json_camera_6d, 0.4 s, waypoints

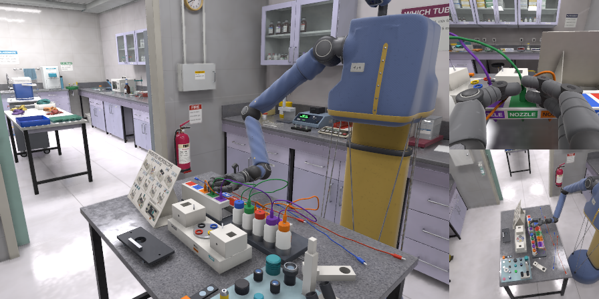R -57 179 1412, -77 23 -59, -63 -15 76, 3, tips 0 -16 160, 15 4 160, -15 13 162. Base. Camera 690, -1 -96 -27
{"arm": {"position": [-0.057, 0.179, 1.412], "rotation": [-0.087, -0.962, -0.258, -0.628, -0.148, 0.764], "gripper": 0.003, "thumb": [0.000, -0.016, 0.160], "index": [0.015, 0.004, 0.160], "middle": [-0.015, 0.013, 0.162]}, "base": [0.000, 0.000, 0.000]}

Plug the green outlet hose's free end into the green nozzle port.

{"arm": {"position": [-0.057, 0.179, 1.412], "rotation": [-0.085, -0.962, -0.261, -0.629, -0.151, 0.762], "gripper": 0.003, "thumb": [0.000, -0.016, 0.158], "index": [0.015, 0.012, 0.160], "middle": [-0.015, 0.014, 0.160]}, "base": [0.000, 0.000, 0.000]}
